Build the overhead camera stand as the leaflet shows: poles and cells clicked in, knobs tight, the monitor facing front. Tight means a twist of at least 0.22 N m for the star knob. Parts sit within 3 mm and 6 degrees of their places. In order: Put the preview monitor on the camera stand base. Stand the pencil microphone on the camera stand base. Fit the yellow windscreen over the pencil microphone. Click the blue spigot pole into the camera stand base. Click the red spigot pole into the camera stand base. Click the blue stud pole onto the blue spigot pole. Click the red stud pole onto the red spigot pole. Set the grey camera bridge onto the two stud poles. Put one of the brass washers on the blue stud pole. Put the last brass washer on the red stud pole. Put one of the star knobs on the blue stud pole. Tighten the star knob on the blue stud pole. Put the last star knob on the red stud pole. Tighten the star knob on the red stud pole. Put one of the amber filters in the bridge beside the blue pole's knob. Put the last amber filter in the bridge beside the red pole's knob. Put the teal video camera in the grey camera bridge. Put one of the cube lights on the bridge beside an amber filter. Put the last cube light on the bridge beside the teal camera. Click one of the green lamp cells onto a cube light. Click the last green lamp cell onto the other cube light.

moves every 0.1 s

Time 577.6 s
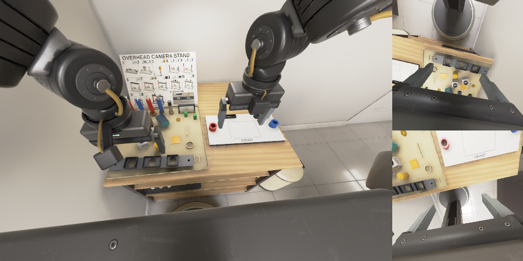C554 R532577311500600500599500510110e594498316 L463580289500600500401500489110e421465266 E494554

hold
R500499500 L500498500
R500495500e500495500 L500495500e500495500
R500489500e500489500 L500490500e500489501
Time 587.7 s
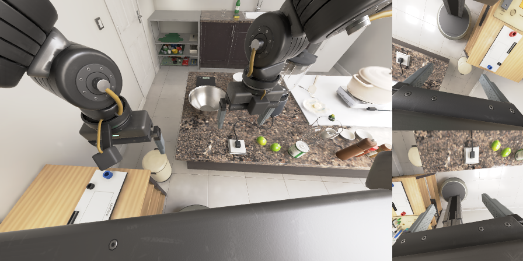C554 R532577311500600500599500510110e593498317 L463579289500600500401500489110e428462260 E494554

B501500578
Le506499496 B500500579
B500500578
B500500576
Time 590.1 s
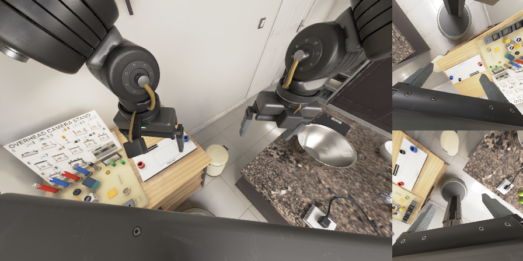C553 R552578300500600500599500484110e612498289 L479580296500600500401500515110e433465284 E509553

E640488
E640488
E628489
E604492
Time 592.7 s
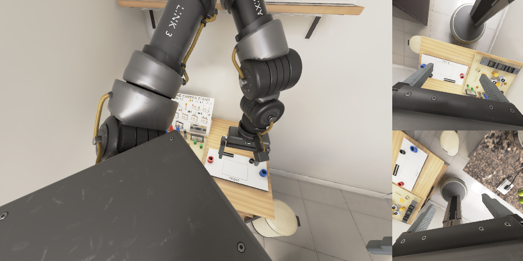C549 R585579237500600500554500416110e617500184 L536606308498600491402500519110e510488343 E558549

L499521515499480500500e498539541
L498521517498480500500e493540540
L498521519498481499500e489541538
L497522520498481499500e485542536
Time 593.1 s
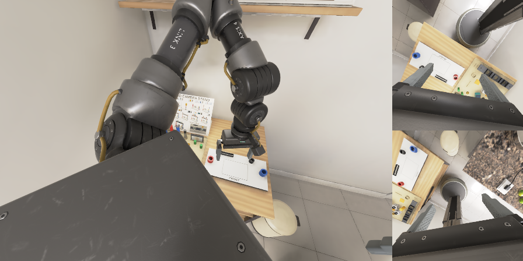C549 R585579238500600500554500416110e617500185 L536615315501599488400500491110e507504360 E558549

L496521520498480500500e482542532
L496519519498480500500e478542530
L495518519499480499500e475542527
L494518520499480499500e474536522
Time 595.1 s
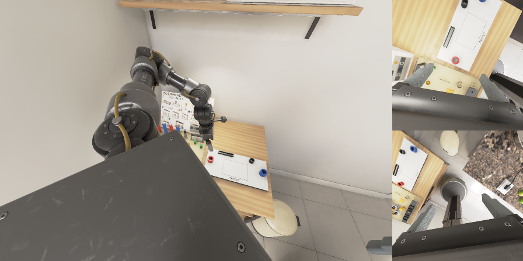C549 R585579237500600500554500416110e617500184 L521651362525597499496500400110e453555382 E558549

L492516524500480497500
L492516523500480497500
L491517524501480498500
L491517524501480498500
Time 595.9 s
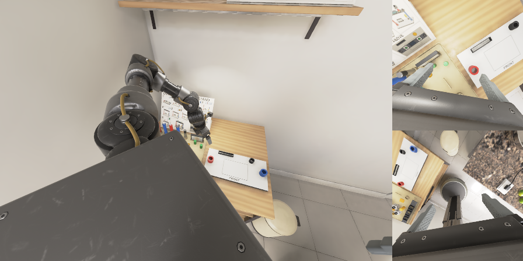C549 R585579237500600500554500416110e617500185 L514665382527595516551500414110e446561380 E558549

L491516524501480498500
L491516524502480498500e506503501
L491516524502480499500e507503502
L491516524502481499500
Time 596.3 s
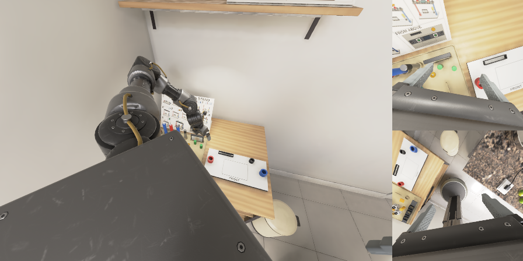C549 R585579238500600500554500416110e617500185 L510672392523594525573500432110e447563380 E558549

L489517524502481499500
L490516524502480499500
L490516524502480499500
L490516523502481499500
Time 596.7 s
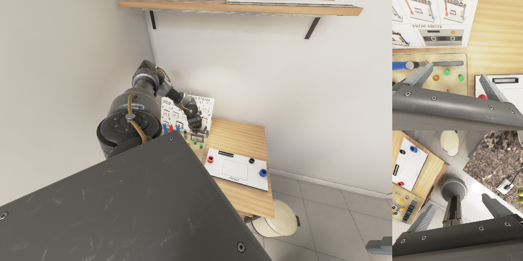C549 R585579237500600500554500416110e617500185 L506679401516593533589500455110e451566380 E558549

L490515521502482499500
L492513518502484499500
L495515513502489500500
L497517508501493500500
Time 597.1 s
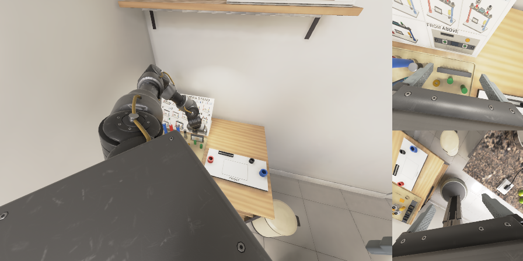C549 R585579237500600500554500416110e617500185 L503685408510592537596500474110e455570381 E558549

L499512503
L499505500
hold
hold
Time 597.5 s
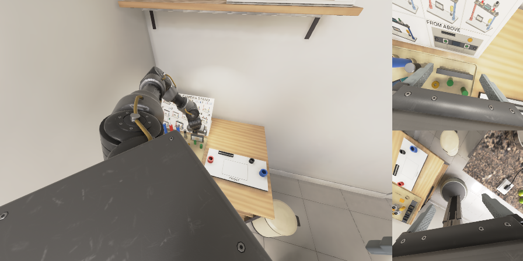C549 R585579237500600500554500416110e617500185 L502687409510592538597500475110e457573380 E558549

hold
hold
L499512502
L498523504e514513499
L498528502
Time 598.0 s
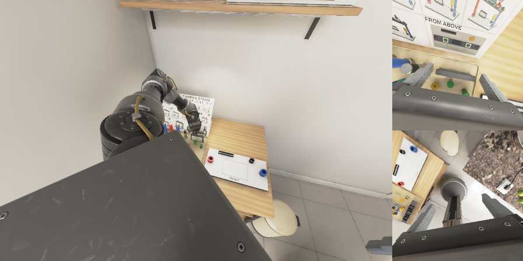C549 R585579238500600500554500416110e617500185 L502692409510592538597500475110e460575380 E558549

L500524502
L499522500
L499518499
L500510499500500500500
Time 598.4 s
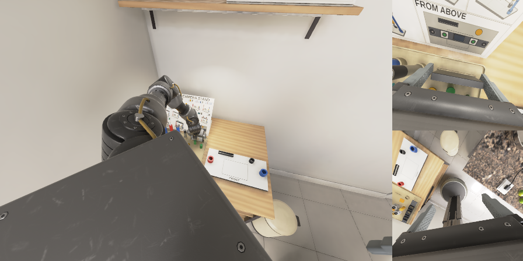C549 R585579237500600500554500416110e617500184 L502701410510592538597500475110e464581379 E558549

L500504500
hold
L500500500500500500460
L500499499500500500460
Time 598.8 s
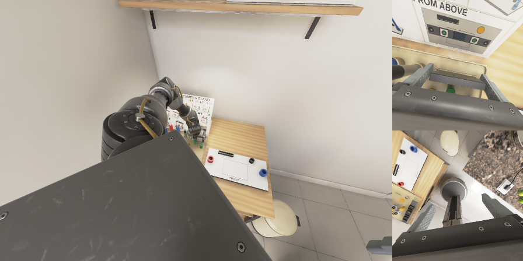C549 R585579237500600500554500416110e617500184 L502702410510592537597500475110e465582379 E558549

L500499499500500500460
L500500500500500500460
L500500500500500500490
L500500500500500500490
L500499500500500500490
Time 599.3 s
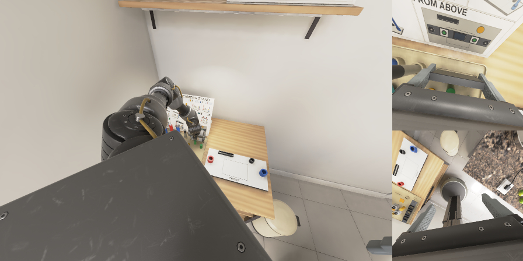C549 R585579238500600500554500416110e617500185 L502702410510592537597500475099e465582379 E558549

L500493500
L500487500
L500486500
L500488500
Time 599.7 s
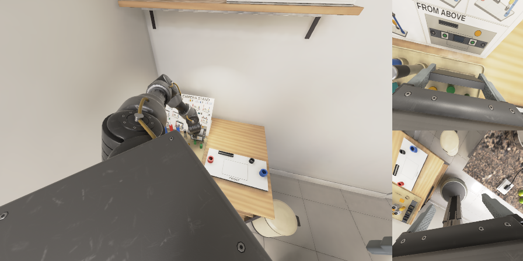C549 R585579237500600500554500416110e617500184 L502698410510592537597500475099e463579379 E558549

L500492500
hold
hold
hold
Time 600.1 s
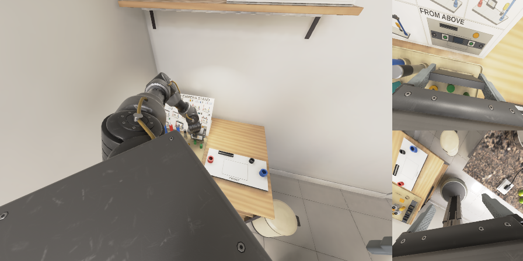C549 R585579237500600500554500416110e617500184 L502696410510592537597500475099e462578380 E558549

L504485497
L510472492
L523473483
L535484475e523496502
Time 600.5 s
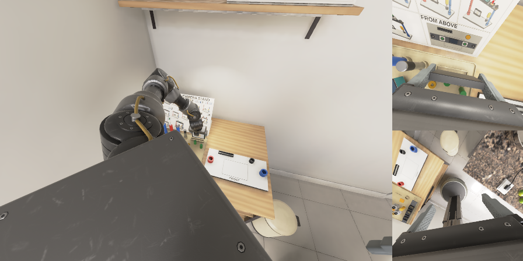C549 R585579237500600500554500416110e618500184 L506689407510592537597500475099e461574380 E558549

L546494469500501500500e537502501
L549499468
L549502467500501501500
L549501466500501500500
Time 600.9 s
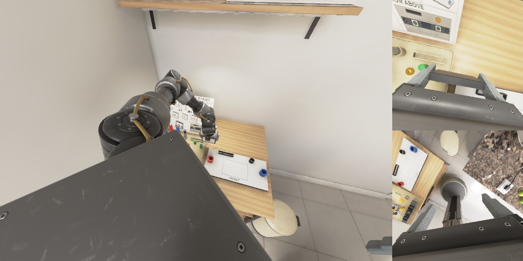C549 R585579237500600500554500416110e617500184 L525688394510592537597500474099e477576380 E558549

L547501466
L546501467500501500500
L546501468e548509485
L542503472500501500500e543508484
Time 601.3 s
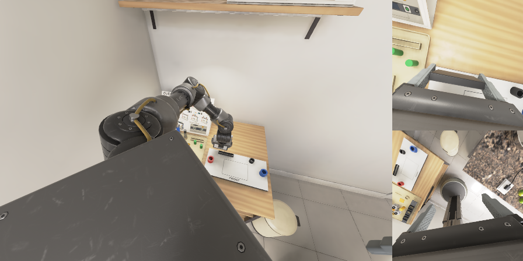C549 R585579237500600500554500416110e617500185 L545688381511592537596500473099e496581375 E558549

L530508480
L517513488
L505510495
hold
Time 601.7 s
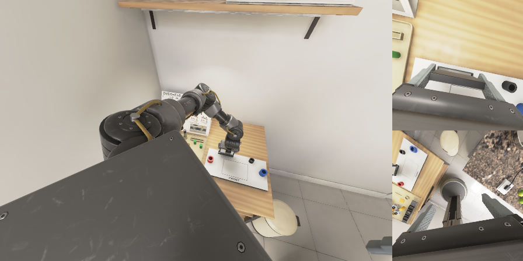C549 R585579238500600500554500416110e617500185 L553692375510592537596500472099e504585370 E558549

hold
hold
hold
L501504501
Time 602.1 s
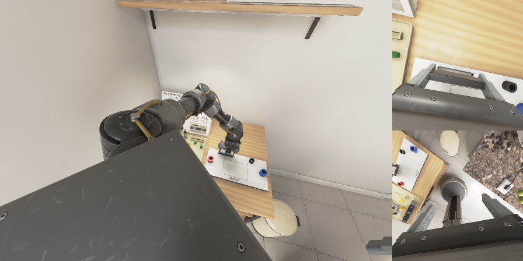C549 R585579237500600500554500416110e617500185 L553692375511592537596500472099e505585370 E558549

L500508503
L499510503
L499509502
L500509500
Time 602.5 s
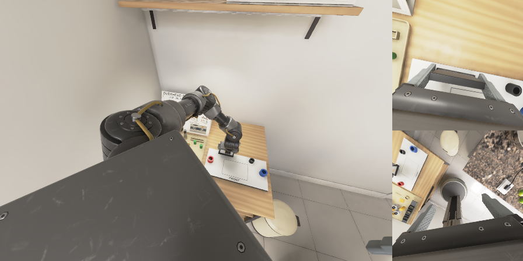C549 R585579237500600500554500416110e617500184 L553696376511592537596500472099e505588369 E558549

L500508499
L500505499
hold
hold
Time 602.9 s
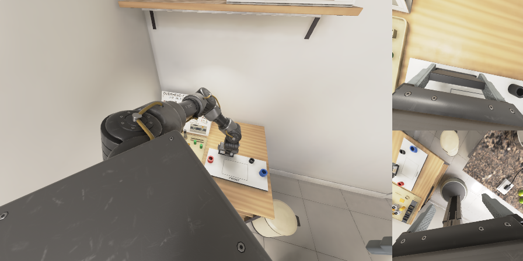C549 R585579238500600500554500416110e617500185 L553698376511592537596500472099e505589369 E558549

hold
L500501500500500500511
hold
hold
hold
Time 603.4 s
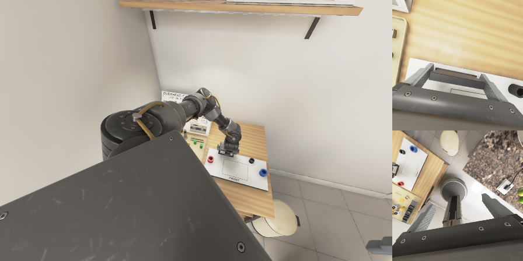C549 R585579238500600500554500416110e617500185 L553699376511592537596500472110e505589369 E558549

hold
hold
L500492500
L500478500
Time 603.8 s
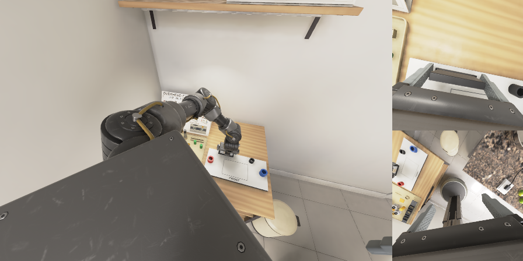C549 R585579237500600500554500416110e617500185 L553698376511592537596500472110e505589369 E558549

L500466500
L499462501
L494468503499498501460e494477510
L485479508498494501460
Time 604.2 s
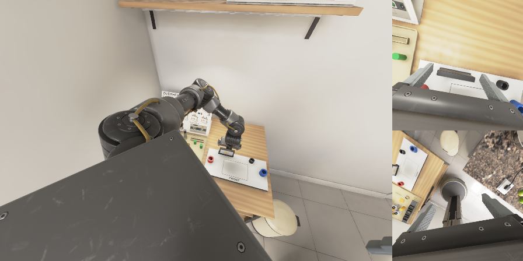C549 R585579238500600500554500416110e617500185 L552684376511592537596500473110e502580373 E558549

L472489514496490501460
L460494520494487501500
L452496523492485501460
L450497525492483501462
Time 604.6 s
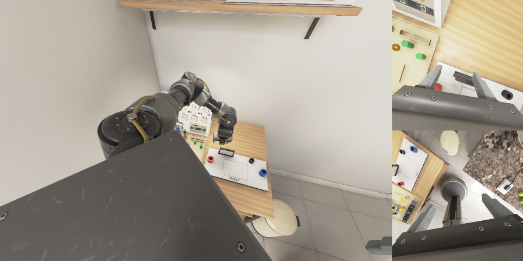C549 R585579238500600500554500416110e617500185 L537680384503595531599500490066e489576378 E558549

L450497524492483500500
L451496524493483500500
L451496524493483500500
L452496523492483499500e461489503
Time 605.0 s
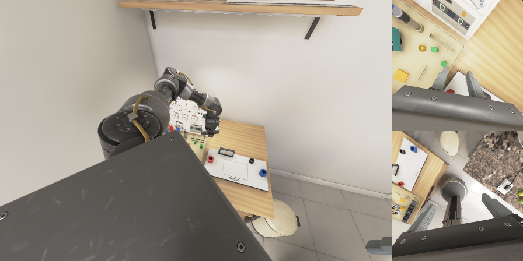C549 R585579238500600500554500416110e617500185 L517679393497598521599500514042e472573381 E558549

L451496524492483498500e462488502
L452496524493484498500
L452496524493484498500
L451496524493483497500
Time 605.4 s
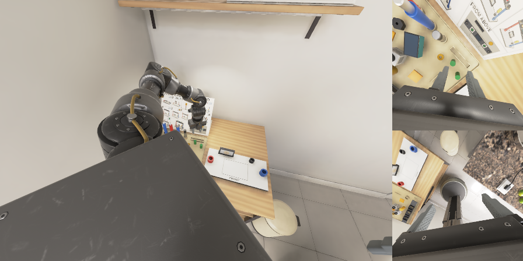C549 R585578237500600500554500416110e617499184 L497677403496599509593500537042e456568381 E558549

L455496523494484497500
L460497521495486497500
L469502516496489498500
L480509510497493499500
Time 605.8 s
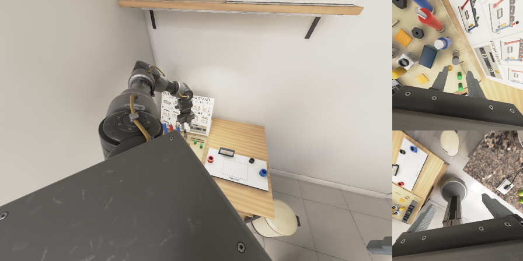C549 R585579238500600500554500416110e617499184 L481676411499600501583500555042e447567379 E558549

L491511505499496499500
hold
L500501500500500500500
hold
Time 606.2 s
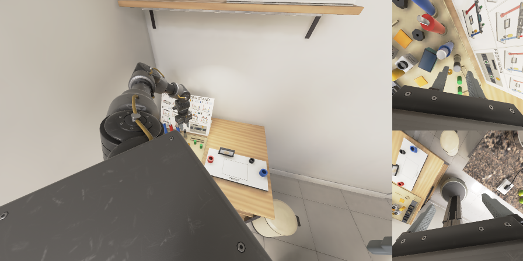C549 R585579237500600500554500416110e617499184 L478679413500600500581500558042e447568379 E558549

hold
hold
hold
L500510499
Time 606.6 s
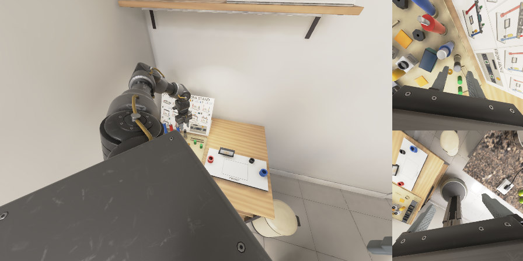C549 R585579237500600500554500416110e617499184 L478679413500600500581500558042e447568379 E558549

L500520499
L499523499
L499521500
L500518500
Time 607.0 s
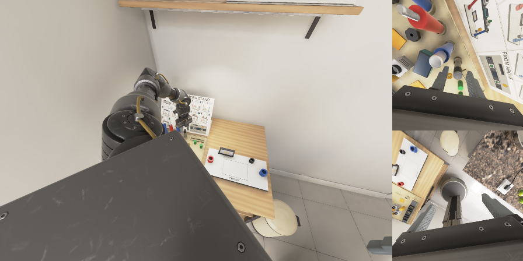C549 R585579237500600500554500416110e617499184 L478689412500600500582500558042e451573379 E558549

L500515500
L500509500
hold
hold
L500500499500500500460
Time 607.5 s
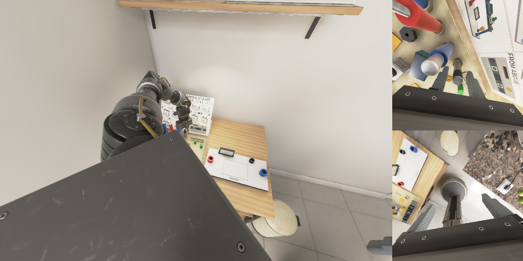C549 R585579237500600500554500416110e617499184 L478692413500600500582500558042e453576379 E558549

L500500500500500500460
L500500500500500500460
L500499500500500500469
hold
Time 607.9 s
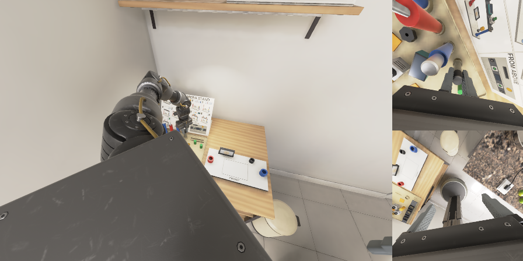C549 R585579237500600500554500416110e617499184 L478692413500600500581500558019e453576379 E558549

hold
L500498500
L500492500
L500485500
L500482500
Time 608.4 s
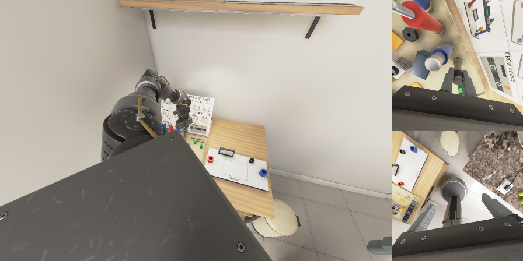C549 R585579237500600500554500416110e617499184 L478689413500600500582500558019e451574379 E558549

L500485499
L500491499
hold
hold
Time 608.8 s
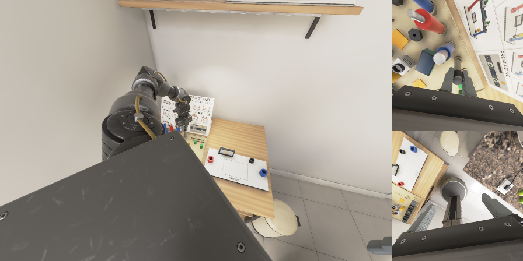C549 R585579238500600500554500416110e617499185 L478685412500600500581500558019e449571379 E558549

hold
L508492499500502500500
L518485497500505500500
L533487495500510500500e518492504
